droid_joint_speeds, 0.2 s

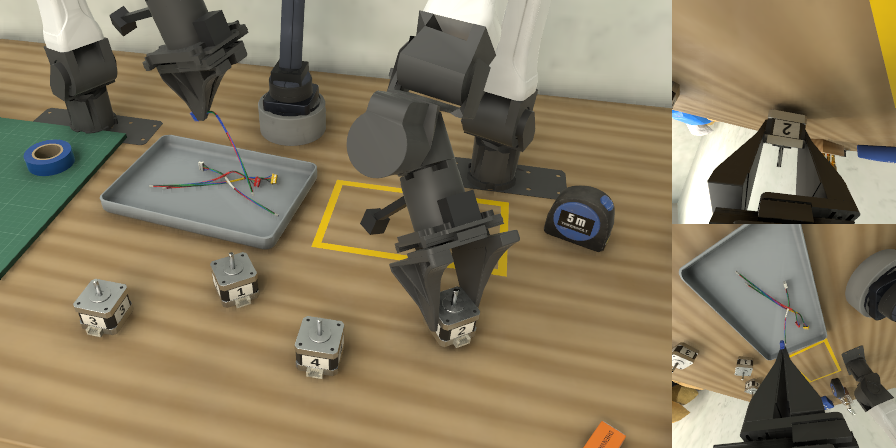R joints 61 -8 112 60 83 -8, 176 -63 121, 3 31 -95, -94 33 8, 1. L joints 22 -9 142 19 127 48, 349 266 25, 57 42 -71, -59 81 1, 42. Camera 797 250 509, -75 -17 -64, -22 97 0

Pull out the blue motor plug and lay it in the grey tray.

[0.38, -0.18, 0.76, -0.49, 0.28, -0.18, 1.00, 0.00, 0.13, 0.08, -0.24, 0.08, 0.04, 0.58]
